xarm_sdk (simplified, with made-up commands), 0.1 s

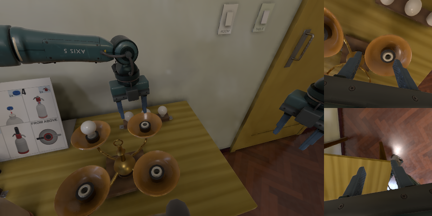R 401 -321 215, 1 0 -100, -76 -64 -1, 54. L 485 139 200, 0 0 -100, 47 -88 0, 67. Base. Camera 114 8 528, 77 7 -63, 9 -100 0
right.set_servo_cartesian([401.4, -321.1, 215.2, -179.5, -0.5, -49.9])
right.set_gripper_position(416)
left.set_servo_cartesian([484.7, 139.3, 200.1, -179.9, 0.2, 27.8])
left.set_gripper_position(514)
base.move(0.0, 0.0, 0.0)

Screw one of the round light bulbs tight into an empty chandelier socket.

right.set_servo_cartesian([401.3, -321.1, 214.9, -179.5, -0.5, -49.9])
left.set_servo_cartesian([536.2, 169.9, 186.1, -179.5, -0.1, 52.3])
